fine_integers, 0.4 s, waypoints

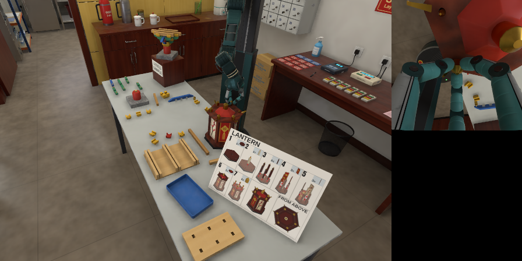R 547 237 219, -3 -1 -100, 26 -97 1, 12, tips 0 -13 151, 12 7 151, -13 7 151. Base. Camera 1599 638 896, -67 -40 -62, -53 85 2
54684,23697,21902,31041,4062,-429,1166,0,-1321,15091,1236,713,15109,-1291,746,15128,0,0,0

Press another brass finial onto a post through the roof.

54568,23710,20860,31043,4065,-428,0,0,116,14279,-664,-186,13909,713,-557,13725,-21,0,2
